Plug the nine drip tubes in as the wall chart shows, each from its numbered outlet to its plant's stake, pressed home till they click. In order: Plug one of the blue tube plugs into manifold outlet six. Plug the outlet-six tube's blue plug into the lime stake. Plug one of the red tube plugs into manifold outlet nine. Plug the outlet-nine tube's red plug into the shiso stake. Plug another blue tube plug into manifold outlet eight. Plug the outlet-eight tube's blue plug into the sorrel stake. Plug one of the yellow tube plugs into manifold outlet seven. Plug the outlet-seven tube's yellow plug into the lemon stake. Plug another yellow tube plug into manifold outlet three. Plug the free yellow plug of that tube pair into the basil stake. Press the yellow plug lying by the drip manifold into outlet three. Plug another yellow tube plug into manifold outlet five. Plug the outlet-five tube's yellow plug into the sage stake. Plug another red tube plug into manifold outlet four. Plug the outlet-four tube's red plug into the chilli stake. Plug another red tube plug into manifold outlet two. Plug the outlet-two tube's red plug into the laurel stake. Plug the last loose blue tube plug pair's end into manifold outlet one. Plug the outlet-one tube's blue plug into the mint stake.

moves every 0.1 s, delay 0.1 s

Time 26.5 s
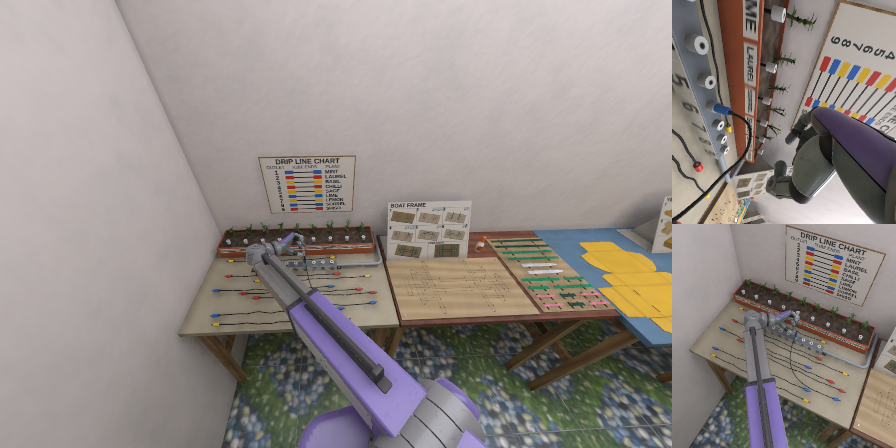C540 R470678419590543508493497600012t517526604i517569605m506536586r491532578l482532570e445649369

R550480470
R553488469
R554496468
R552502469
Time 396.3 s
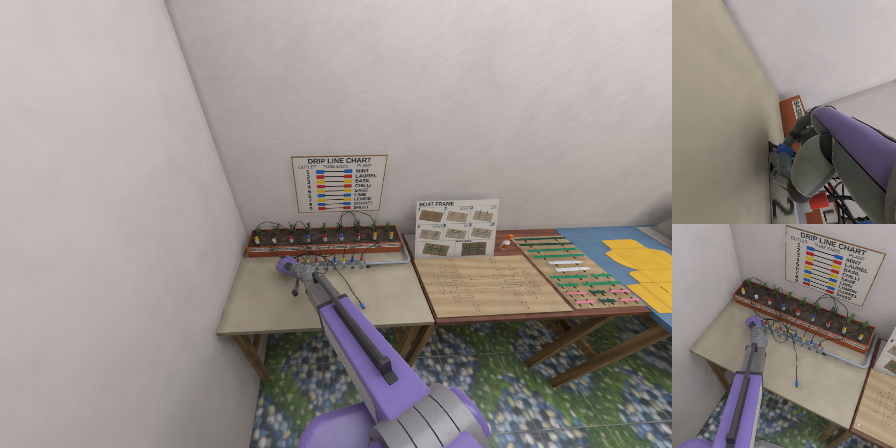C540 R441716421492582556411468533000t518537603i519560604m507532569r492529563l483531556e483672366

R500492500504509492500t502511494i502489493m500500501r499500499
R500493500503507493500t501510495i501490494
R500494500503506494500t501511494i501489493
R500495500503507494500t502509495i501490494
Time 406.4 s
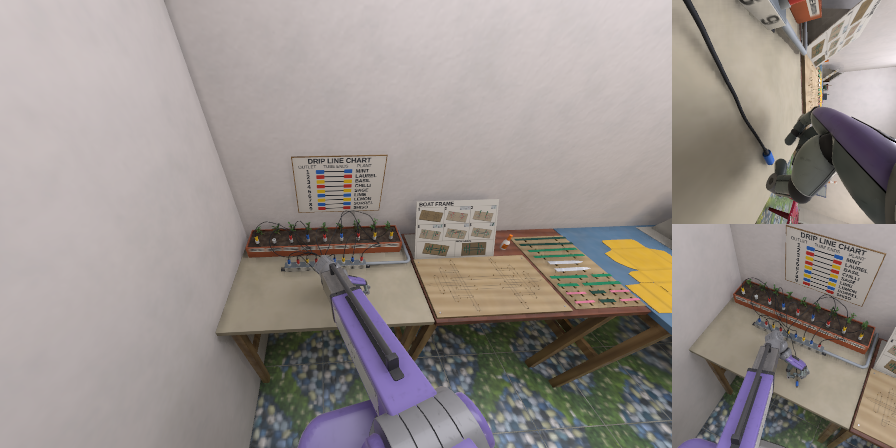C540 R528714379529576442589500545009t518528604i518568605m506537587r491531578l482532570e497665370

R506513490501501500500
R507517488
R505516490
R503514494
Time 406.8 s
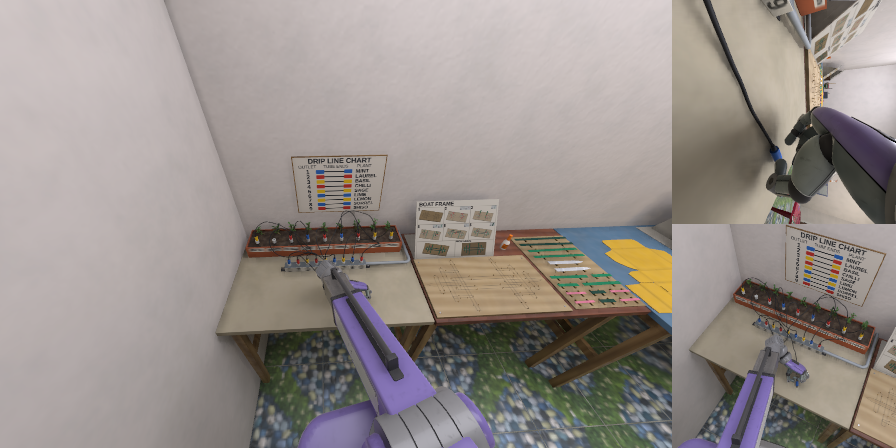C540 R529719376529577443590500545009t518528604i518568605m506537587r491531578l482532570e499668368

R502511496
R502506498
hold
Rt500503501i500497501
Rt500505501i500496501
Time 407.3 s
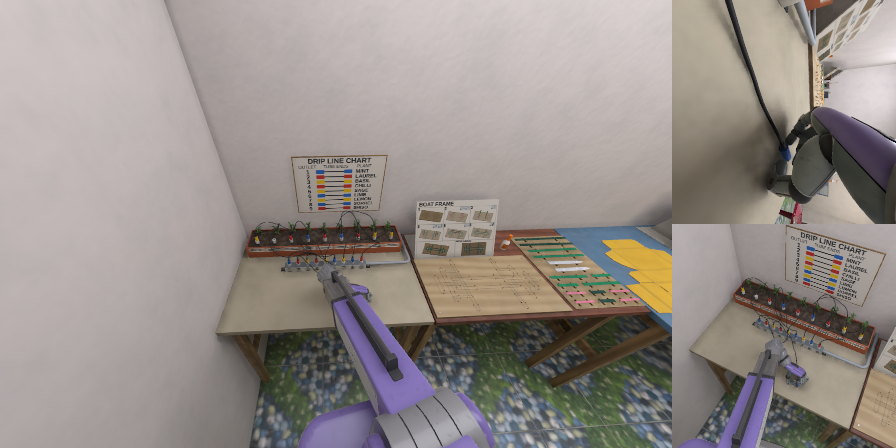C540 R530723375529577443589499545009t517528603i518567604m506537587r491531578l482532570e499672367

hold
Ri501496500
Ri501495500
R500503498t501502500
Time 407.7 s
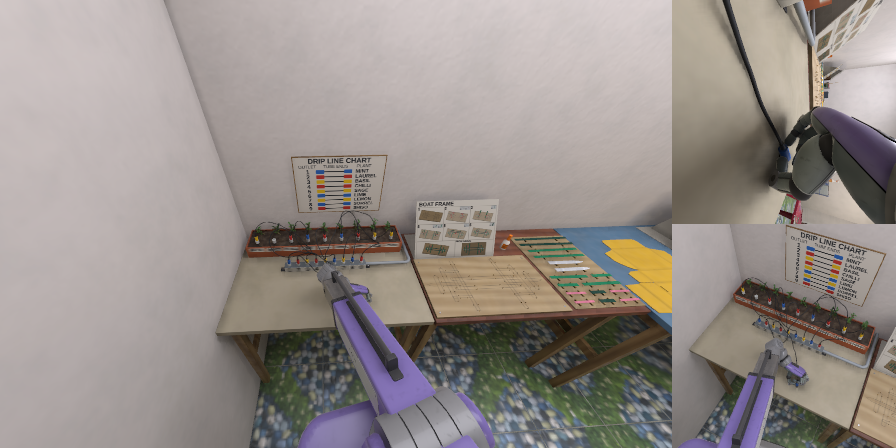C540 R530722375529577443589499545004t517533604i518566605m506537587r491531578l482532570e499672366

hold
Rt501502500i501495500
Rt501502500
Rt500502500
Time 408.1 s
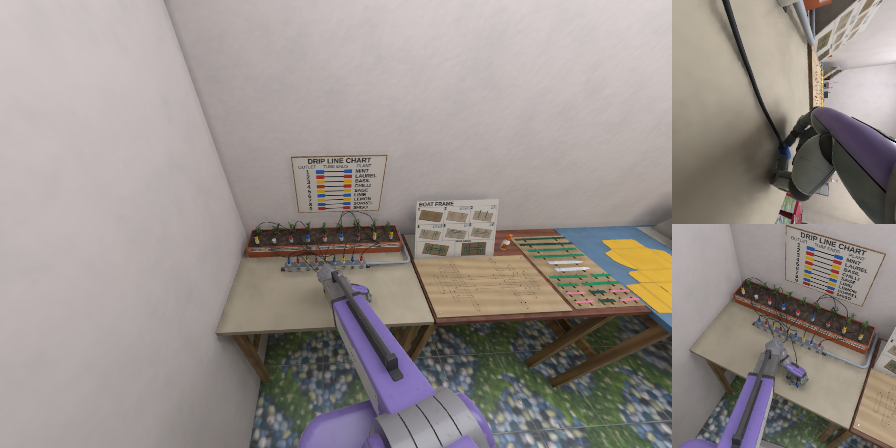C540 R530721377529577443589499545001t517534604i518564605m506537587r491531578l482532570e499670369

Rt500503500i501495499
hold
Rt500499500i500498500
Rt501506496i502491496m500499498r500500498l501500499
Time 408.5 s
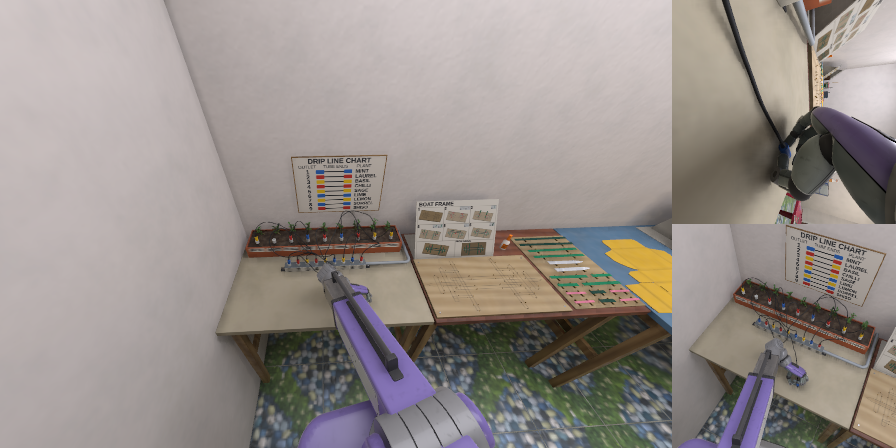C540 R530721377529577443589499545000t517536604i518563605m506537587r491531578l482532570e499670369

Rt502514490i503483490m500498496r500499496l501499497
Rt503520485i505478484m500498496r500499496l502499496
Rt503519487i503480487m501498496r500499496l502499496
Rt504520486m501498496r500499496l502500496
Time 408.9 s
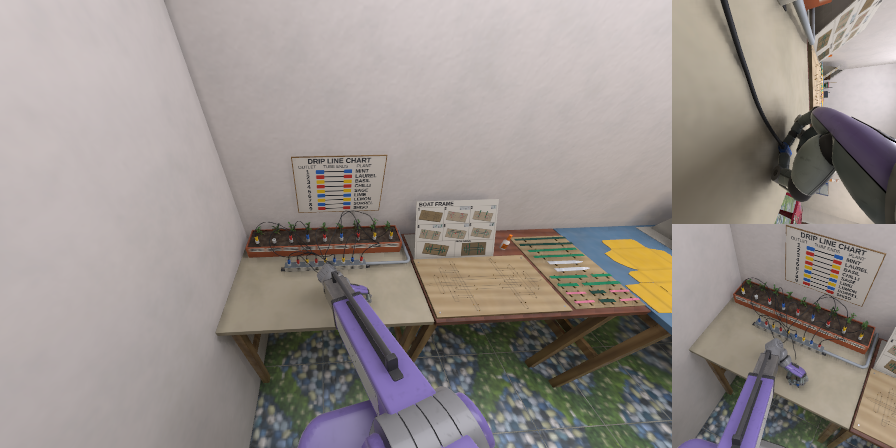C540 R530721377529577443589499545000t517538603i520560602m506535583r492530575l483531567e499671369

Rt504521486m500499496r500499496l501499496
Rm500499496r500499496l501499496
Ri504481487m500499496r500499496l501499496
R500502499t504520485m500499496r500499496
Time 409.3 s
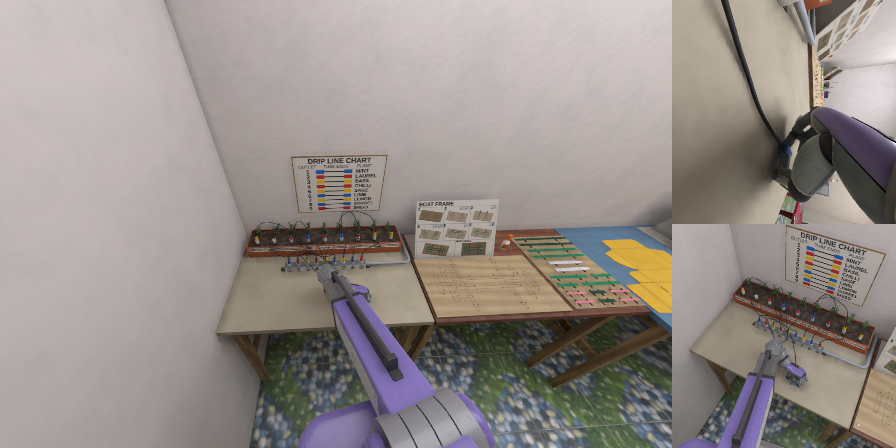C540 R529721377529577443589499545000t517538603i520560603m507533579r492529571l484530562e499670369

R500499499m500499496r500499496
R499495500m500499496r500499496l500501499
R497491501
R495488502t503517487i504484490m500500497r500500496l500501499
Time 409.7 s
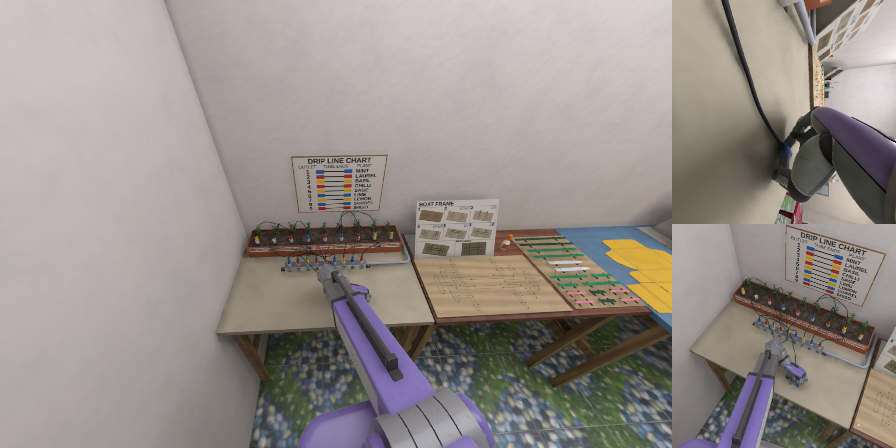C540 R530722374529577443590500545000t518538604i519560603m507532574r492528568l484530558e499671366

R491486502502500502500t502513491i502488494m500500496r500500496l500500498
R487484504504500503500t501509493i501492497l500500498
R482481505507500505500
R476479508509500507500m500501500r500501498l500501501
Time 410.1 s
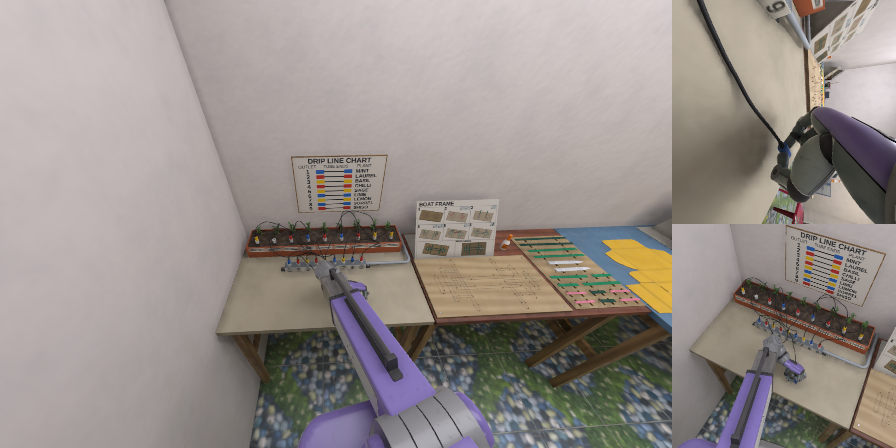C540 R526717375527579445589500545000t518537604i519560603m507532570r492528564l483530556e497666366

R468476511511500509500
R461475513513500511500t501511493i502490495
R455474515515500512500t501513491i502488493l501500501
R453475516517499513500t502516490i503486492
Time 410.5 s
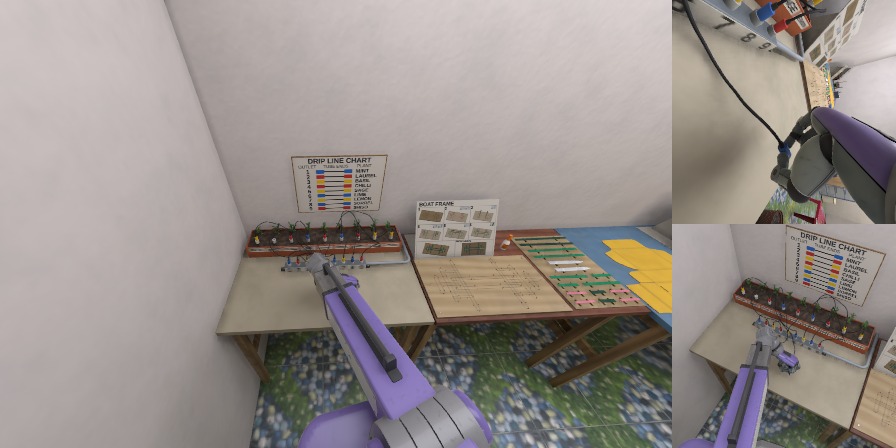C540 R514709380519588456589503545000t518537603i519560604m507532569r492528563l483531556e491655364

R451477518517500513500t502518488i503485490
R451479519517500513500t503520486i504483489
R451481520517500513500t503522484i504481487
R452482521517499513500
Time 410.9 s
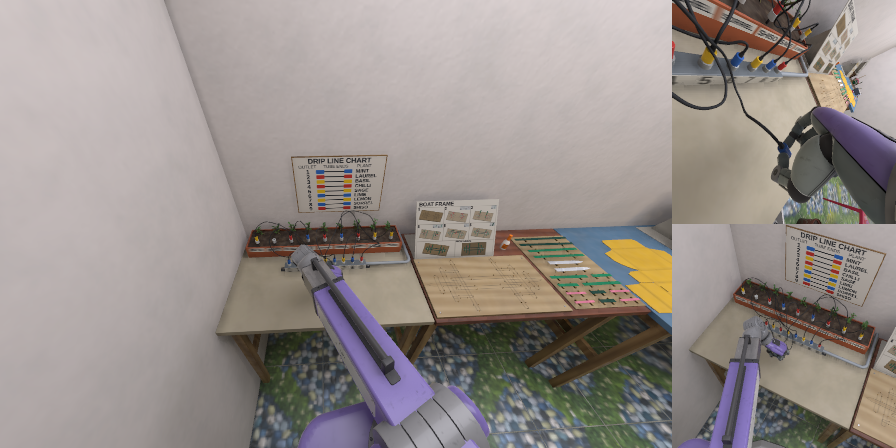C540 R494700388504597477588508547000t518537604i519559603m507533570r492529563l483531556e482644361

R451483523517499514500
R451485524517500514500
R452487526517500514500
R453488528517500513500
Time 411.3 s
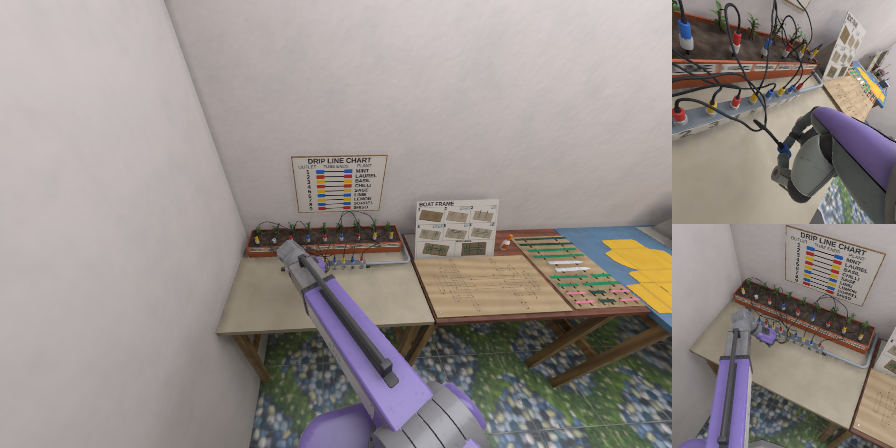C540 R475694397487599499586512549000t518537604i519559604m507533570r492529563l483531556e473638360

R454490530517499513500
R455493532517499513500
R457495534517500514500
R457497537518500514500
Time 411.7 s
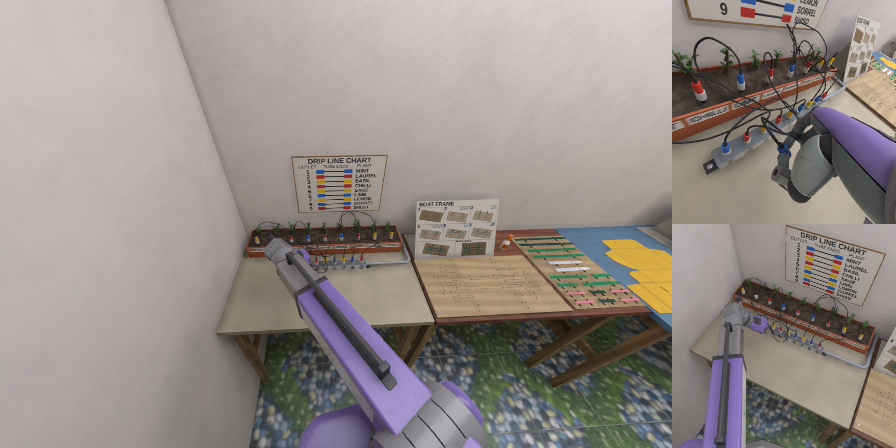C540 R456690409471594520584515553000t518537604i519559604m507533570r492529563l483531556e464637361

R459500538518499514500
R461502541518499513500
R464504543517499513500
R466505545517500513500
